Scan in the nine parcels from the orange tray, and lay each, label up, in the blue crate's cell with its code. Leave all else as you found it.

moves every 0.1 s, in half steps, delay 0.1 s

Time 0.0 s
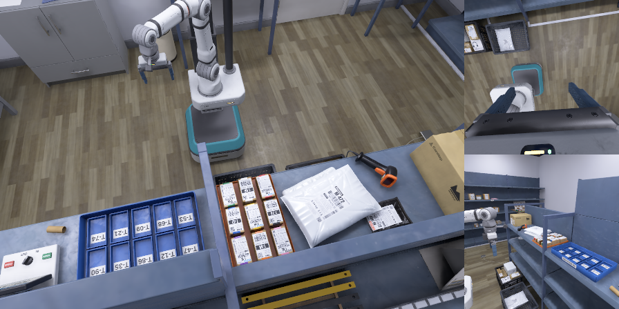C562 R415728470500600501402500481110e458691550

hold
R500498500
R500490500e500490500
R500480500e500478500
R500470500e500468500
R500462500e500462500
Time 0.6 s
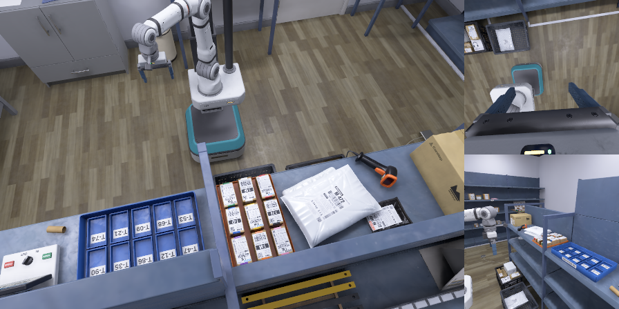C562 R415726470500600501402500481110e458689550

R500452500e500458498
R500444500e497458496
R500450500e500458498
R500458500e500458500
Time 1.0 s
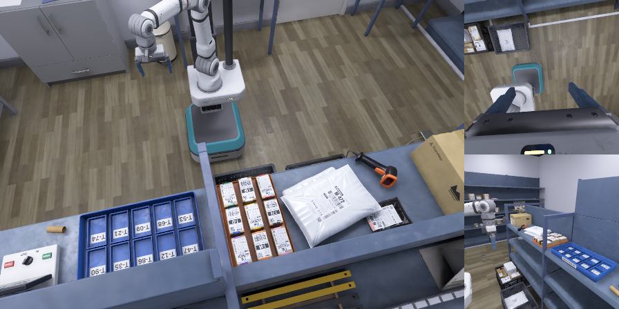C562 R415716470500600501402500481110e457680549

R500460500e500458500
R500458500e500458500
R500460500e500458500
R500460500e500458500
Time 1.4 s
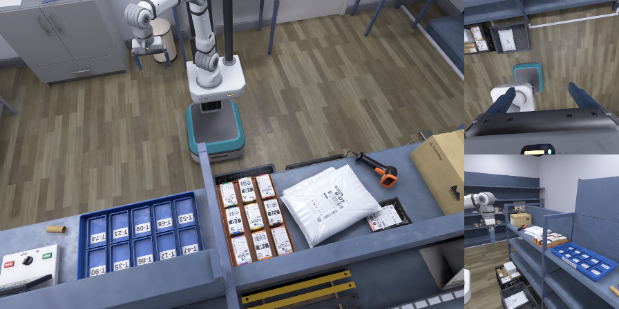C562 R415707470500600501402500481110e457671549

R500460500e500458500
R500456500e500458500
R500458500e500458500
R500458500e500458500
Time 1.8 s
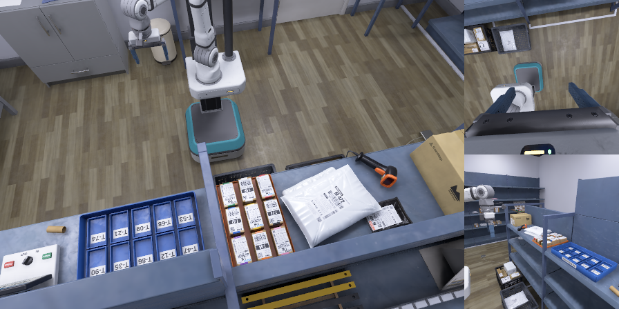C562 R415698470500600501402500481110e457662549

R500458500e500458500
R500458500e500458500
R500460500e500458500
R500460500e500458500
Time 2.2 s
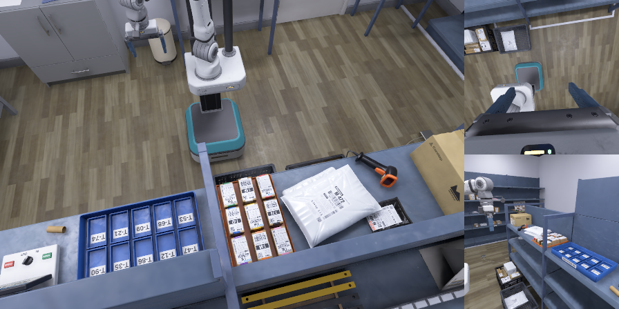C562 R415689470500600501402500481110e457653549

R500456500e500458500
R500458500e500458500
R500458500e500458500
R500460500e500458502
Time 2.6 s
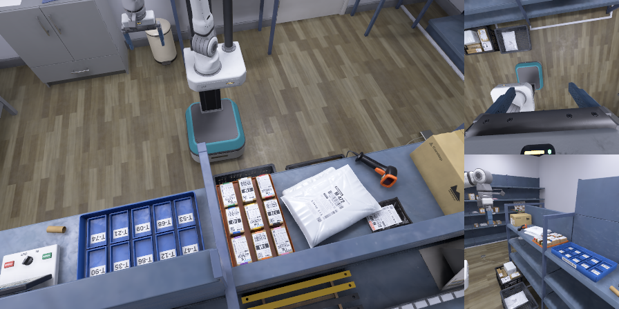C562 R415680470500600501402500481110e457644549

R500458502e500458500
R500462502e500458502
R500468500e500458502
R500478500e500468502
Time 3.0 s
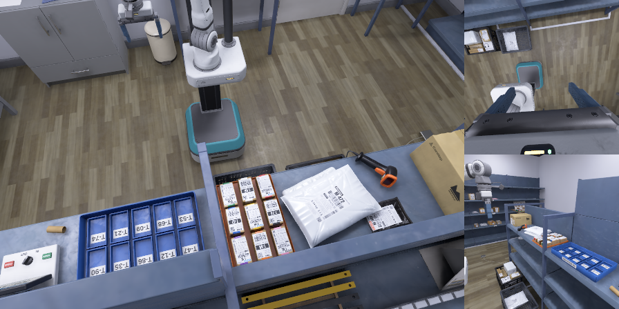C562 R415671470500600501402500481110e458635550

Re500484500
hold
hold
R515504493498500500460
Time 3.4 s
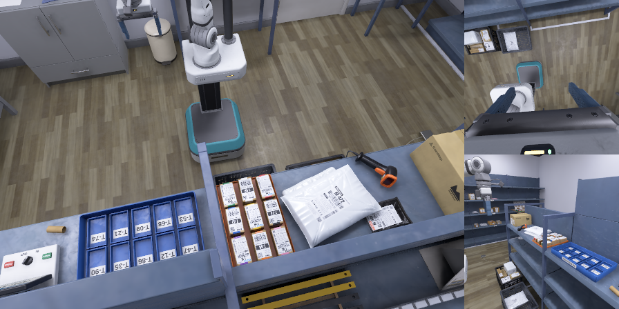C562 R415669470500600501402500481110e458631550

R532510487496496499460
R543512481487490496460
R543512479478486491500
R539510481474482490468
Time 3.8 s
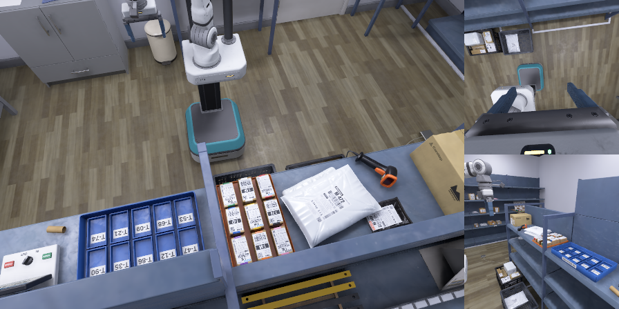C562 R420671467501600497402501478100e459631552

R538510482474480490500
R538508482472480490500
R538508482472480490500
R538508484474482490500
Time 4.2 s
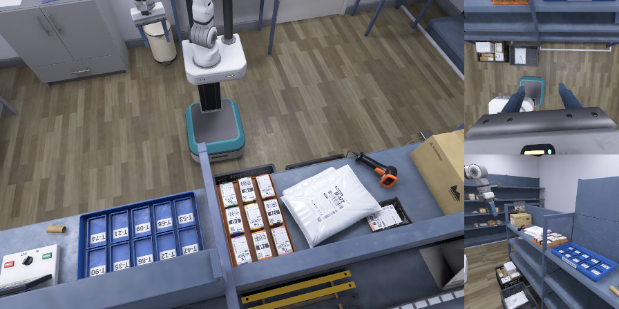C562 R429673463510597479407502465068e463631559

R538510482476482492500
R532508485481486493500
R525506490487490494500
R513502496493496497500
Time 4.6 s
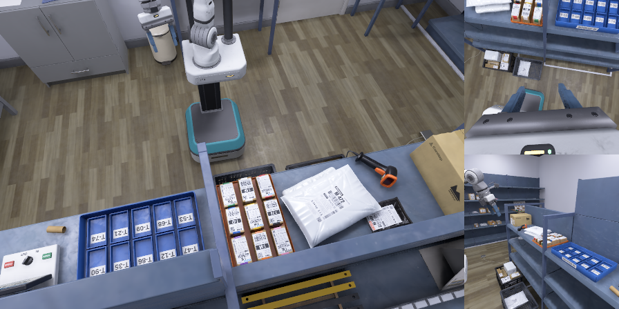C562 R436675460519591464412500453068e465632565

hold
hold
R500500500
hold
B501500504
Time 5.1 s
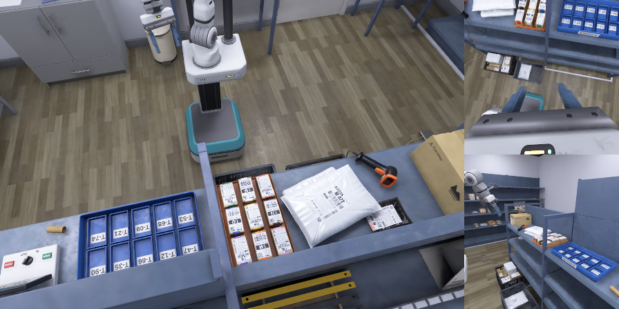C562 R438676459521590462413500451068e466632566

B502500512
B503500523
R502500500 B504500535
B505500547
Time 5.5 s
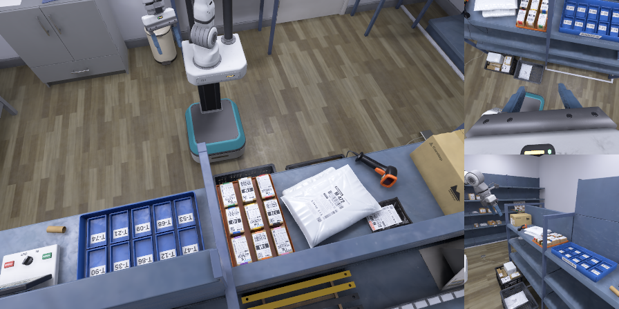C562 R441676458522590462414500449068e466632565

B507500558
B508500569
R502500498 B509500579
R502500500 B510501589
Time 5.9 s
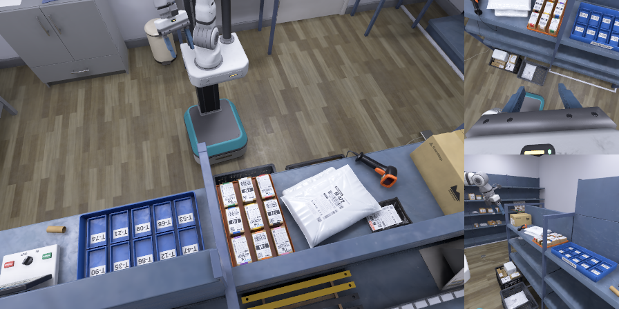C562 R455676454526590465420500440068e467632564

R502498502500498500500 B511501597
R504500499 B511501603
B511501610
B513502616
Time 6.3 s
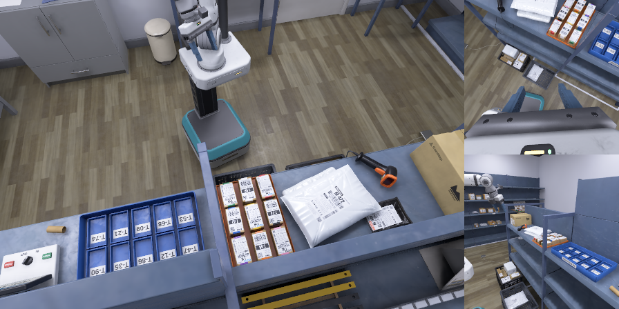C562 R478676451533590471434500425068e468632561

B514502620
B512500621
B512502622
B515506616
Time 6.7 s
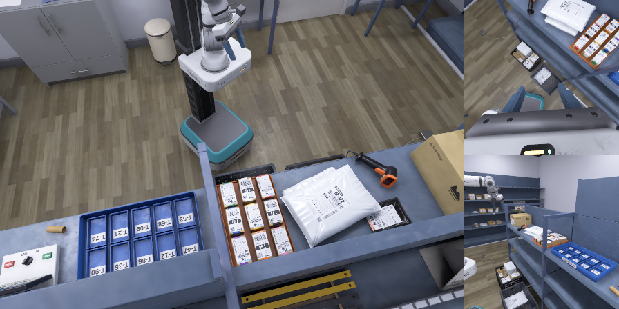C562 R507675455539590481455500410068e471632559

B512502606
B511500604
B514505596
B512504588
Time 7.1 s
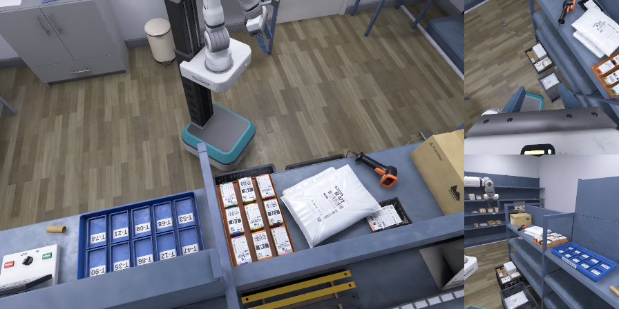C562 R537675467544590492481500402068e475632558

B508499578
B508502575
R502500502 B508505565
B505502557
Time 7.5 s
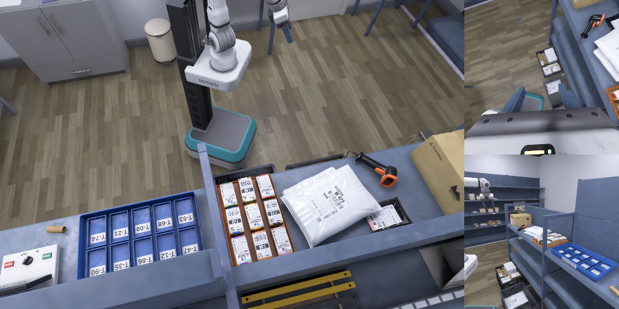C562 R558675481544590500500500400068e479632558

B504502553
B504505542
B503504532
R500500498500502500500 B501503523
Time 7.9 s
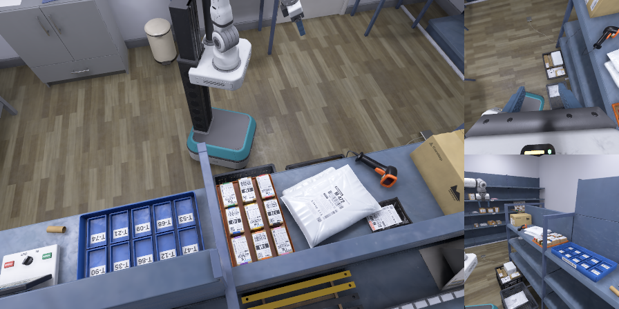C562 R568676491543590504511500401068e480632558

hold
hold
R502500502
hold
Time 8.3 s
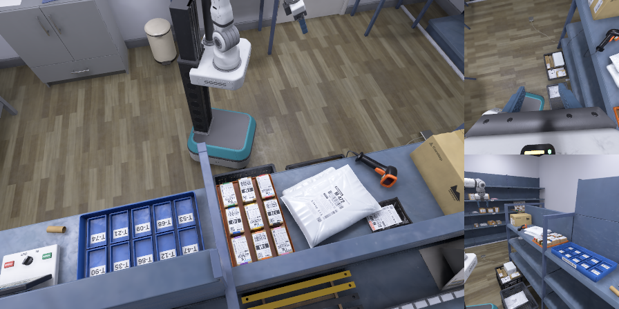C562 R569676493543590505512500401068e480632557

R498498498
hold
hold
hold
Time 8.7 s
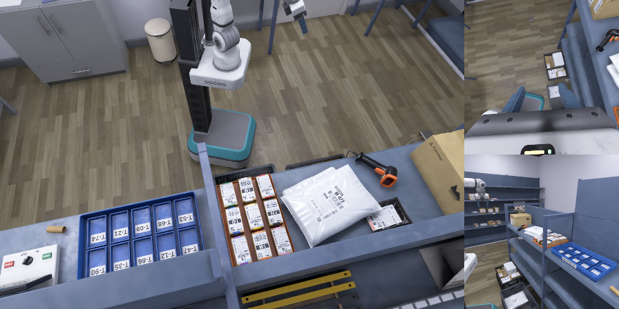C562 R569675492543590505512500401068e480632557

hold
hold
B500500500
B503500503
B508500509
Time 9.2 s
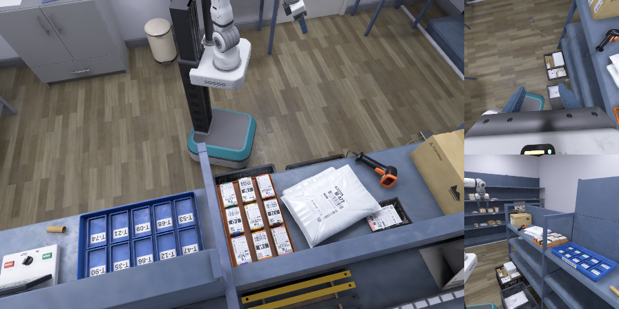C562 R569675492543590505512500401068e481632557

B516500517
B525500524
B533500531
B540499538
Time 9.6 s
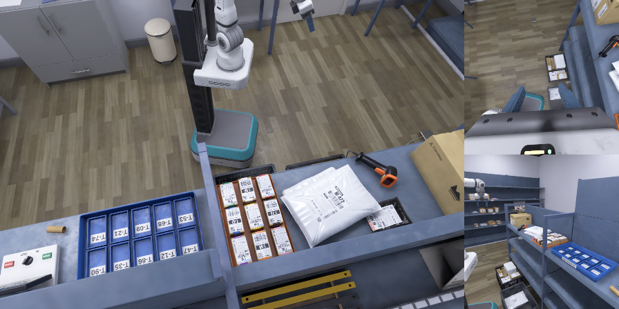C562 R578675495543590507517500401068e487632557

R502500502 B545500546
B549500554
B551500560
B552501563
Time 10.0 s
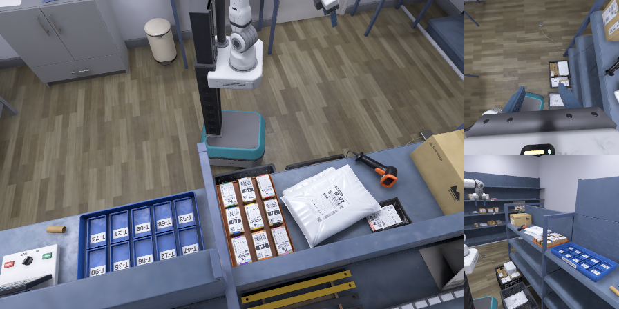C562 R601675504542590511526500403068e505632556

B552502566
B550502566
B545503562
B540504557
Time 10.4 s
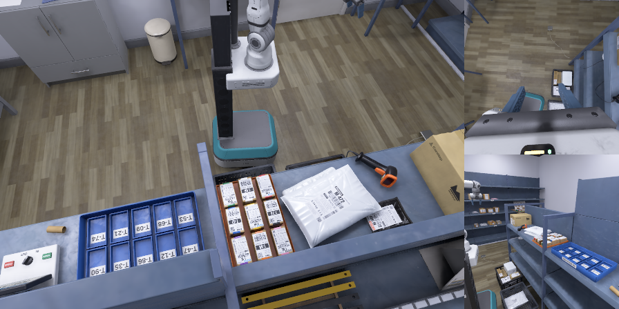C562 R629675518540590517539500408068e526632557

B534505548
B528506535
B519506523
B511506509
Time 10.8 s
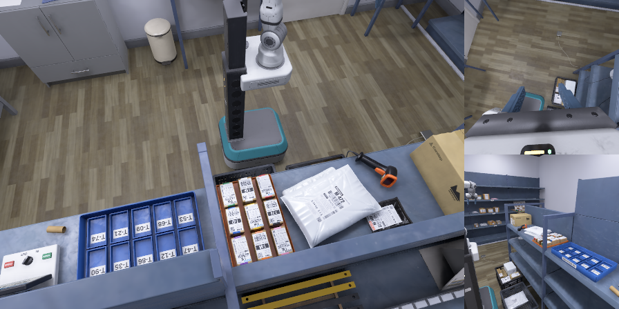C562 R647675534538590522551500414068e540632558

R495498497
hold
hold
hold
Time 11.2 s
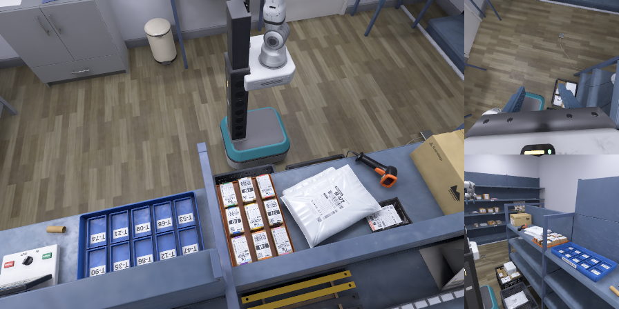C562 R650675536537590523552500415068e542632559

hold
R500500500
hold
hold
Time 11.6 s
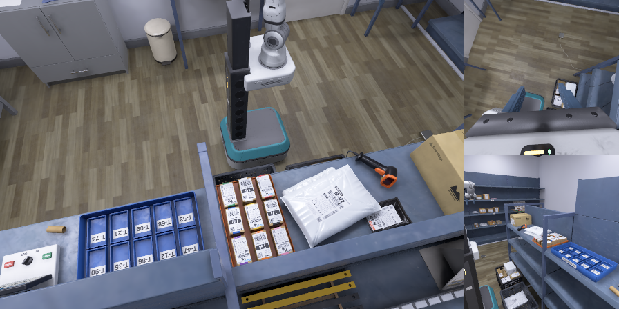C562 R650675536537590523552500415068e542632559

R499506482 B500500500
R500514462
R501526435500504500500
R500536415500506500500
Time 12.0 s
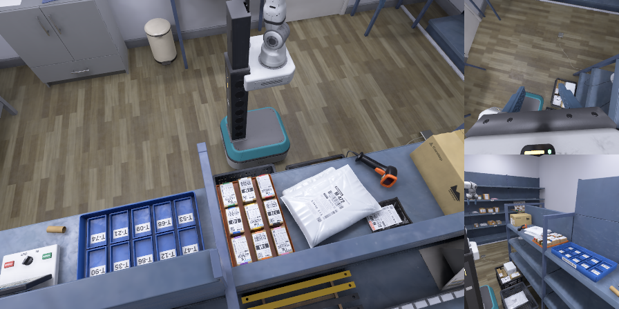C562 R650677531537590523552500415068e544632559

R500542403498512500500
R499546399498518498500
R500548401496522499500
R500548401496524499500
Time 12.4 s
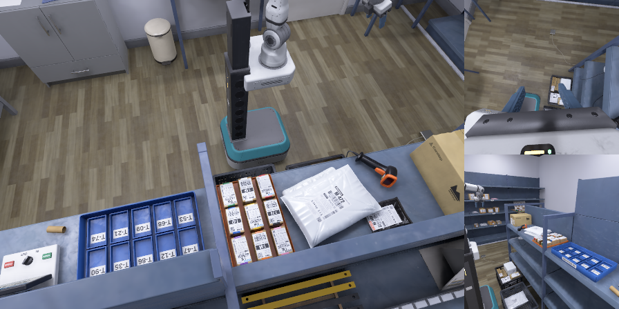C562 R650686510540590519544499410068e551631556

R502550400496524499500
R501552398498526498500
R499552399498528500500
R500550401496528501500
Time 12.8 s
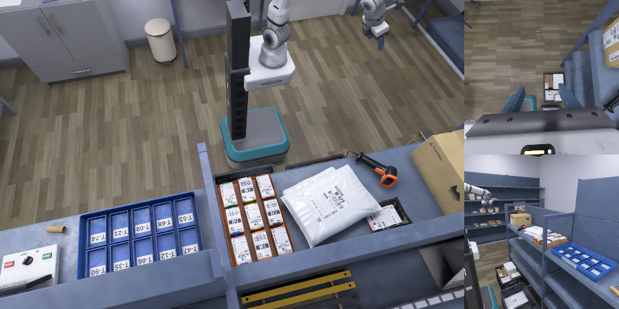C562 R650697489543590510527498404068e558631550

R500550401496528499500
R499550399496530499500
R499550399496530499500
R502550400496530499500
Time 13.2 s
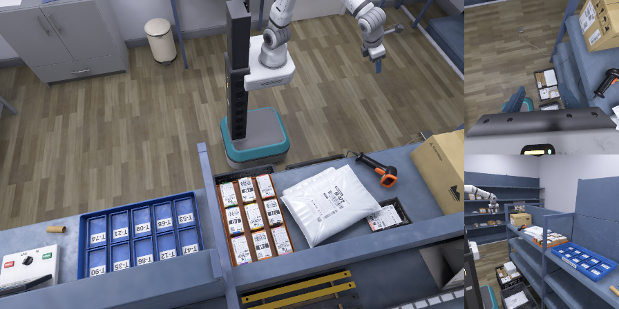C562 R649708468545590499506496400068e565632540

R499550399496532499500
R499550399496532499500
R499550399495530497500
R500550401495530497500
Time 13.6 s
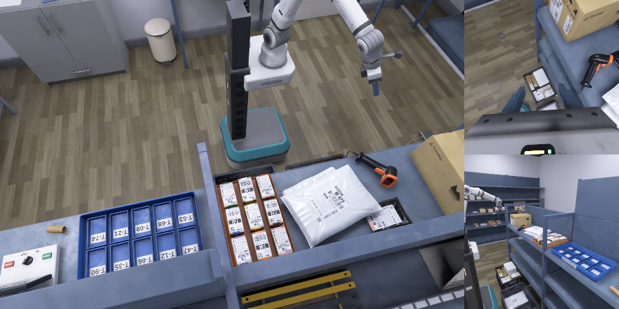C562 R649719446544589487484493401068e572636529

R500550401496532499500
R500552401496530499500
R500552401496528499500
R500550401498528498500
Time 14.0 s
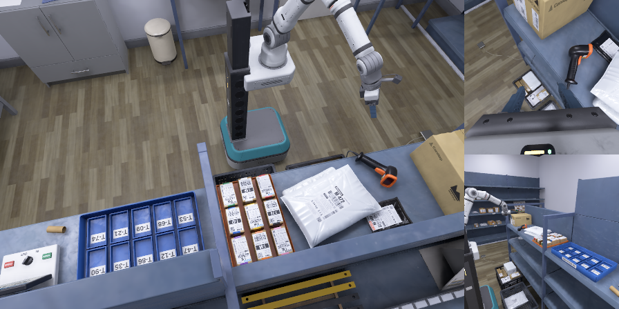C562 R648730425541588476463491407068e578642515

R500550401498528498500
R500550401496528499500
R500550401496526499500
R500548403495522497500
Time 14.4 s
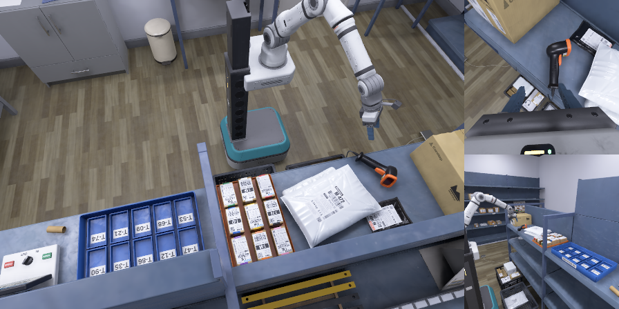C562 R647741404535587467446490417068e584651501

R499546411498520498500
R499540423498518498500
R502532439498514498500
R502526453498510498500
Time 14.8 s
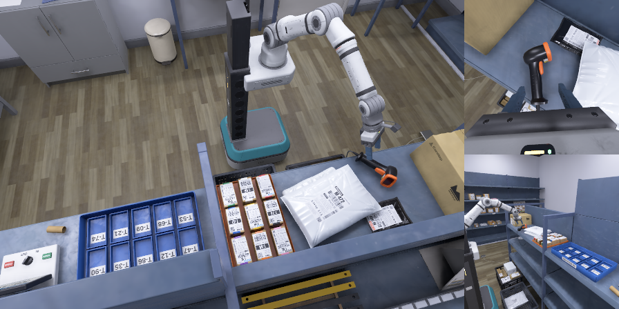C562 R647751387531587461435490425068e588664488

R502514473
hold
R500498500
hold
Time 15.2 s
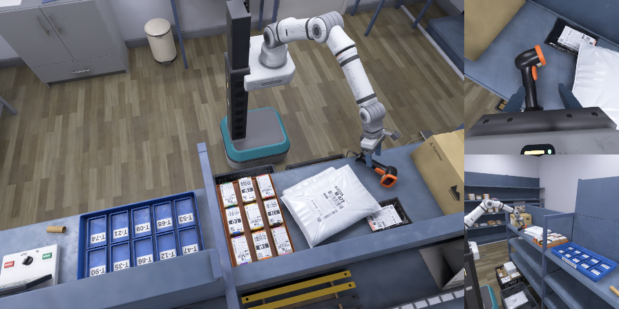C562 R647753382531586459432490427068e590669483

R502502500
R513510504500498500500
R524520508498496502500
R536530508498496502500
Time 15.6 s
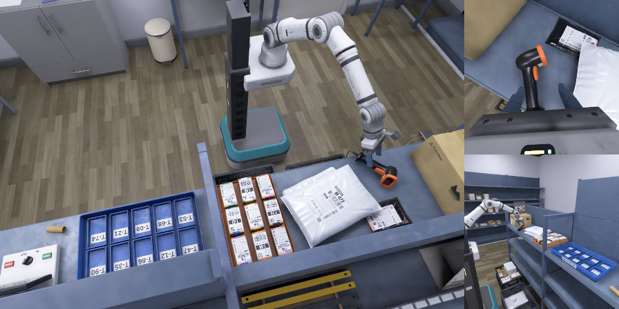C562 R649755382531586460433490427068e590670483

R544536507500496500500
R536540498
R527542490500498500500
R520544485
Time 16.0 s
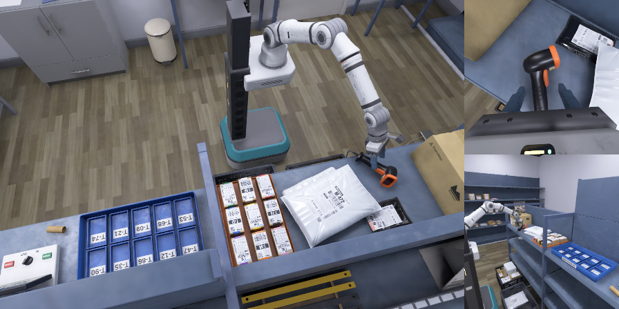C562 R656763383531586460435489425068e595675481

R517542483
R512532484
R506520489
R503510495
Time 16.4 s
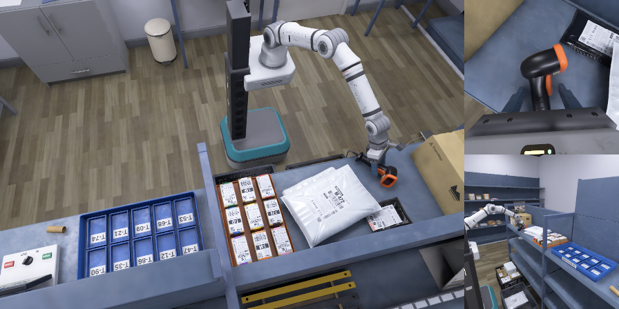C562 R660771379531586460435489425068e598683478

R502504498
hold
hold
R500500500500500500497
R500500500500500500496
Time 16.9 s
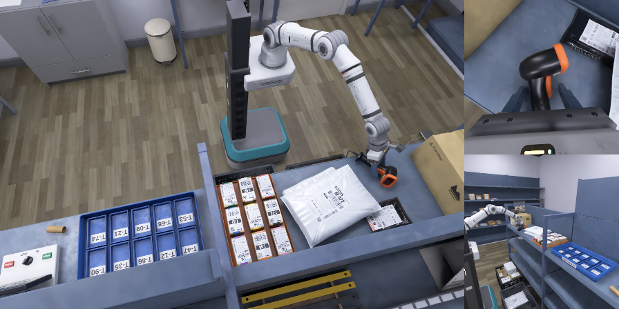C562 R660772379531586460435489425068e599684477

hold
R500498500500500500497
hold
R500500500500500500497
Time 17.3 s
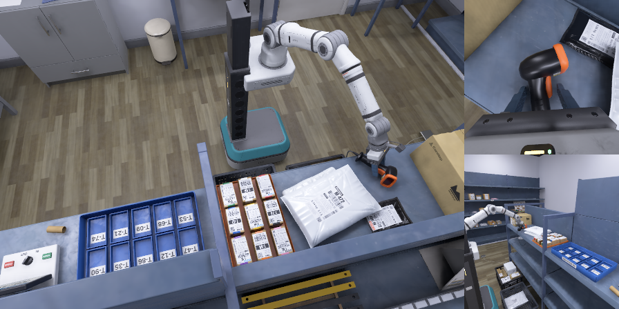C562 R660772379531586460435489425062e599685477

hold
R500500500500500500497
hold
R500500500500500500497
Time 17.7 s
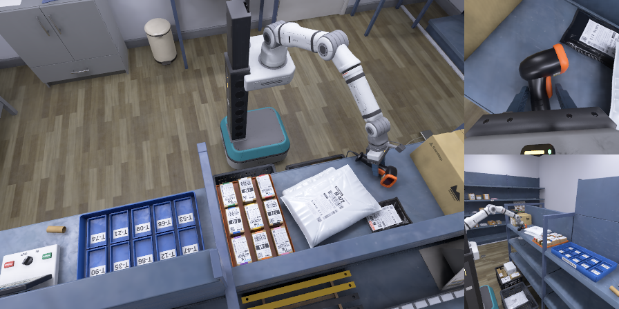C562 R660772379531586460435489425056e599685477

hold
R500500500500500500497
hold
R500498500500500500497
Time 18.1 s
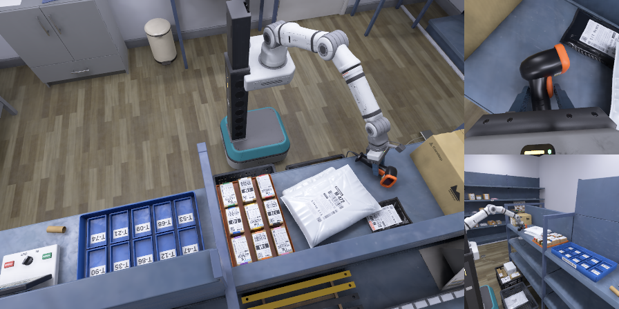C562 R660772379531586460435489425050e599685477

hold
R500498500500500500497
hold
hold
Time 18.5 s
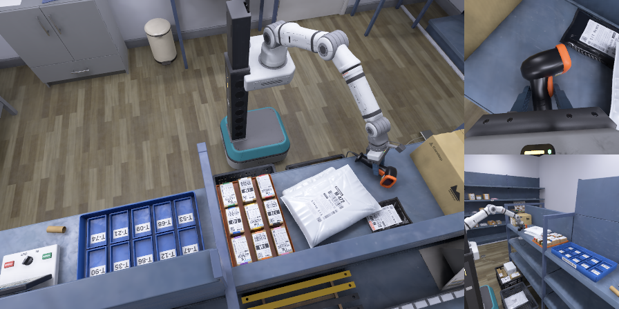C562 R660772379531586460435489425046e599685477

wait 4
R498498500
hold
hold
R500498502
hold
R500496500
R500484500
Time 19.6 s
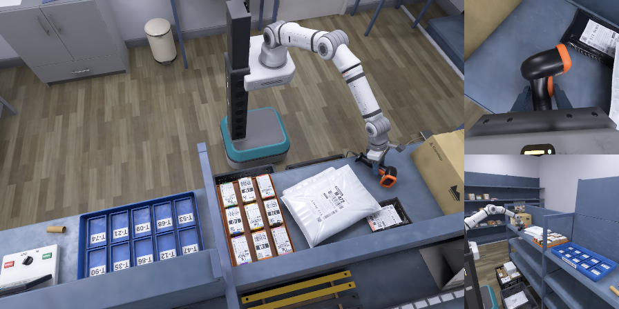C562 R660772379531586460435489425046e599684477

R498468500
R498458502499500496500
R498456502499502494500
R496456503500504490500
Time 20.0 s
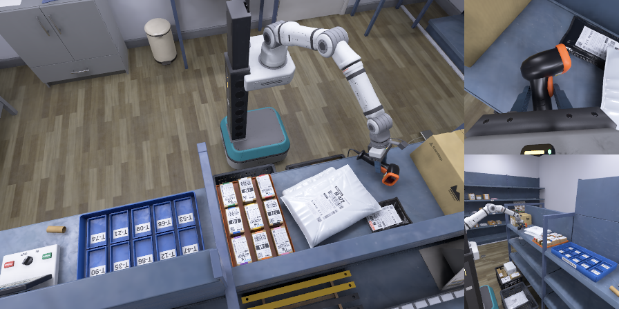C562 R660765379533586460435490425046e598682478

R495458505500504488500
R491458508500506486500
R489460510500506486500
R486462511499506484500
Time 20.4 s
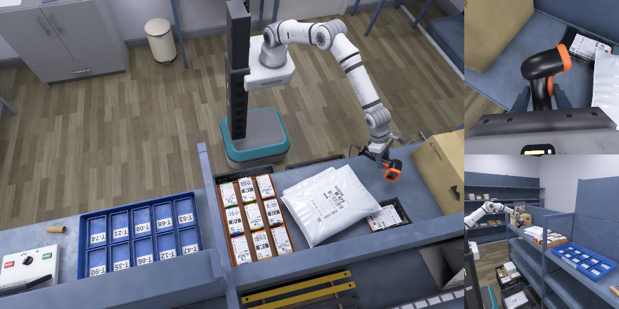C562 R659757380539582458431496428046e594676481

R481462509501506484500
R475460508501508482500
R471458509500510478500
R463454506499510472500
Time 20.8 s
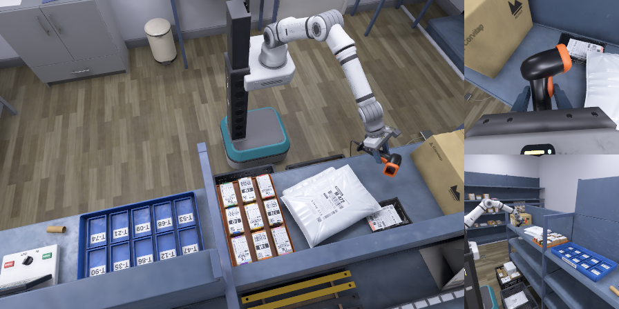C562 R654749382547577456427505431046e589668484

R454450502499512468500
R450454494500512465500
R449460488500512465500
R448464480498514466500
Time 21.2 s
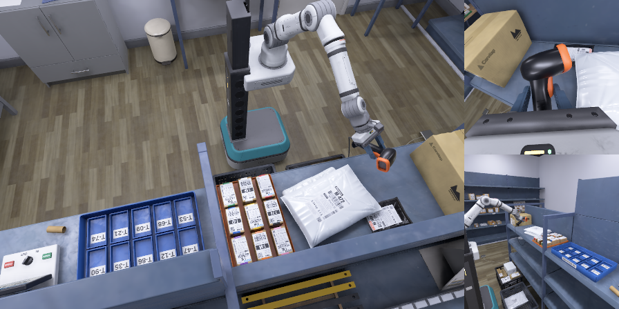C562 R645739382559564451425523438046e581660488

R447468476498514464500
R449470472498512464500
R450472468498512464500
R450476468498514464500
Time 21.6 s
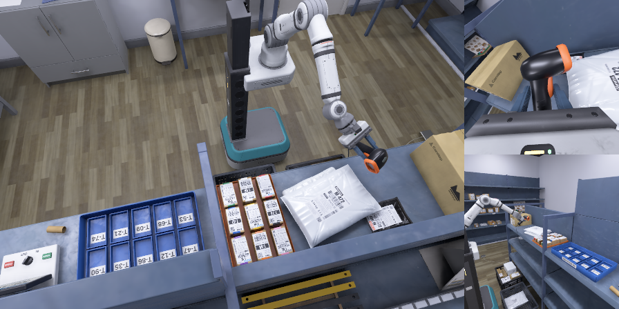C562 R634732377569547445427541445046e573658488

R450476468498514464500
R450478468496512464500
R450480466496512464500
R448480466498512464500
